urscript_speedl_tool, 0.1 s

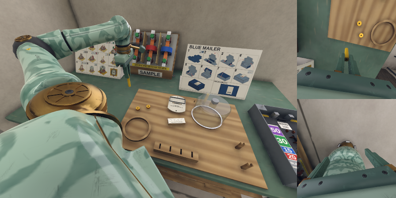R 216 928 -247, -1 100 0, -13 0 -99, 110. L -110 317 512, 1 100 0, -26 0 -97, 13. Base. Head 58 44. Camera 1368, 0 69 72, 100 0 0

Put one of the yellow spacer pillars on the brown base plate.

speedl(in_tool([0.000, 0.000, 0.000, 0.00, 0.00, 0.00]), a=5) # right
rq_move(0) # right
speedl(in_tool([-0.276, 0.055, -0.040, 0.00, 0.00, 0.00]), a=5) # left
rq_move(254) # left
set_base([0.000, 0.000, 0.00])
set_head([0.00, 0.00])
